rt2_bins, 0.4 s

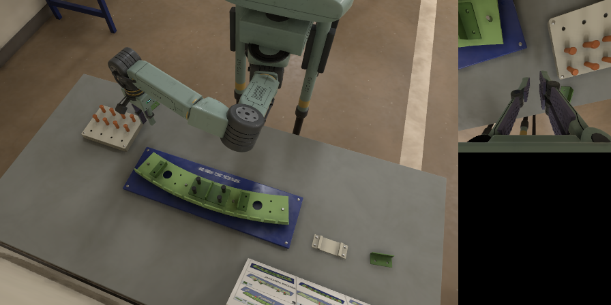R 500 -325 956, 0 0 -100, -28 -96 0, 18. Base. Camera 985 176 1823, -45 -20 -87, -36 93 -3

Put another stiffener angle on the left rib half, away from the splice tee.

0 70 85 122 128 129 121 217 128 128 128
